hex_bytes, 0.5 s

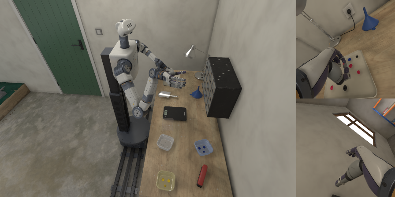R 186 572 791, 97 -16 -18, -21 -17 -96, 96, tips 15 -12 123, 21 106 124, 4 106 125, -13 107 122, -28 104 102. L 209 1101 1514, 13 99 -1, -99 13 -5, 7, tips 18 -30 107, 18 -61 108, 6 -44 65, -10 -41 58, -21 -41 53. Base. Camera 1188, -3 68 73, 100 5 0

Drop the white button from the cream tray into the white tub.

800800800800800800000800800800800800800800800800800800800800800800B6F68F496B8B8849E8FFF800800800800800800800800800800800800800800800800800800
